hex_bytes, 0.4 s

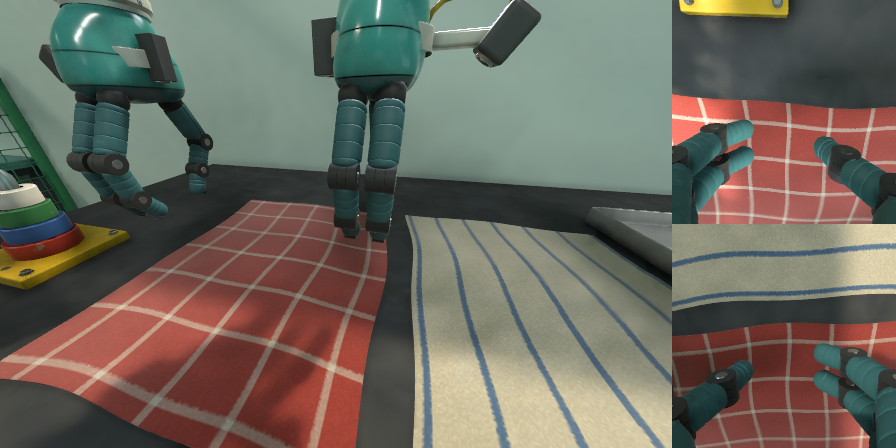R 32 83 188, 2 100 1, -28 2 -96, 46, tips 0 -33 145, 12 31 147, -12 31 147. L -179 86 234, 1 100 0, 25 0 97, 46, tips 0 32 145, 12 -31 146, -12 -31 147. Base. Head 14 29. Camera 163, 0 48 88, 100 0 0

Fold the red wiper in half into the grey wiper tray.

800800800800800800A05800800800800800800800800800800800800800800800A178008008008008008008008008008177E67FF800800
